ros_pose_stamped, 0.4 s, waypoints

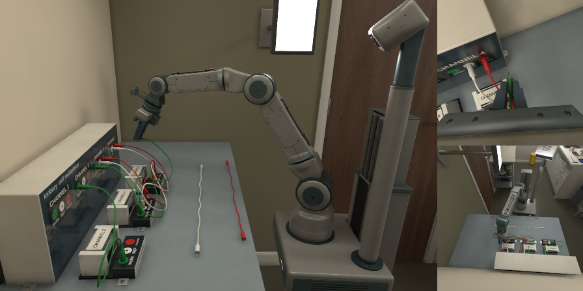R 701 -168 185, 45 -10 -89, -22 -98 0, 11. Base. Camera 344 945 530, 4 -95 -32, -100 -5 2
pose: {position: {x: 0.7006, y: -0.1680, z: 0.1845}, orientation: {x: 0.965, y: -0.105, z: 0.238, w: 0.028}}
gripper: {position: 0.0105}
base: {forward: 0.0000, left: 0.0000, turn_left: 0.000}

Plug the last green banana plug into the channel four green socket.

pose: {position: {x: 0.6993, y: -0.0811, z: 0.2041}, orientation: {x: 0.971, y: 0.005, z: 0.240, w: 0.002}}
gripper: {position: 0.0000}
